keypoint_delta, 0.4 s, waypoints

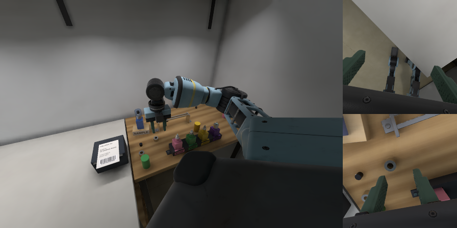R -61 379 421, 0 100 0, 95 0 31, 44. L -329 185 -36, 0 100 0, 54 0 84, 110. Head -57 34. Camera 457, 0 57 82, 100 0 0

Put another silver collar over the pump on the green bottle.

R482527498500500494496501506 L500500500500500500500500500 E500500
